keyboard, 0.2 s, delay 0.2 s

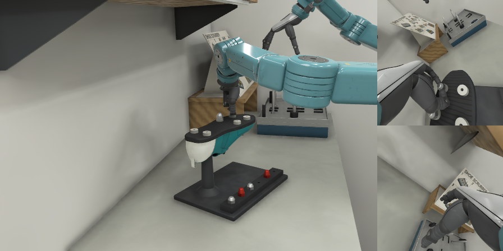R 334 117 1321, 0 100 0, -88 0 48, 96, tips 15 -12 123, 21 106 124, 4 106 125. L 116 274 1036, 0 100 0, 3 0 -100, 9, tips 17 -30 107, 18 -63 108, 7 -45 63. Base. Camera 470, -1 28 96, 100 5 0

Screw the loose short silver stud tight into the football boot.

L> d1 s1 q21 z7 middle 0 0 4
